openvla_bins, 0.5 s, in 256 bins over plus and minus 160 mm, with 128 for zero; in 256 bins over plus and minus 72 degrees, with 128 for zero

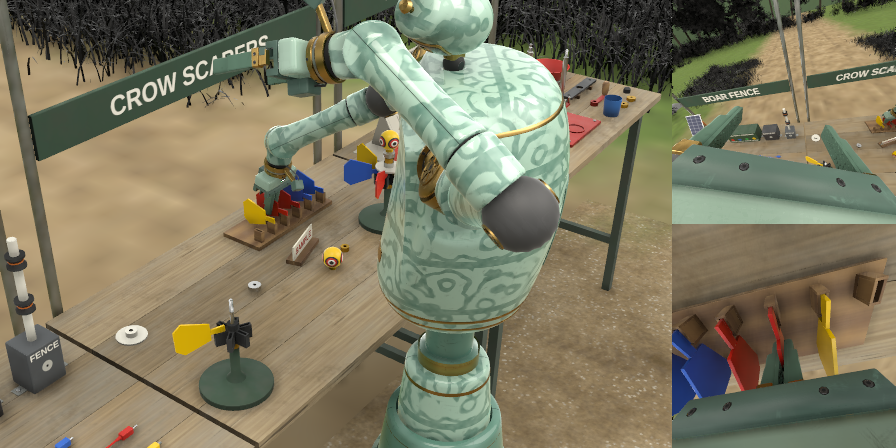R -171 -39 2390, -19 77 61, -60 40 -69, 3. L -123 -217 1325, -83 4 56, 56 0 83, 110. Base. Camera 1221, 0 -86 -51

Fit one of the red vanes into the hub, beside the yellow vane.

127 96 104 128 128 128 0 128 128 128 128 128 128 255 128 128 128
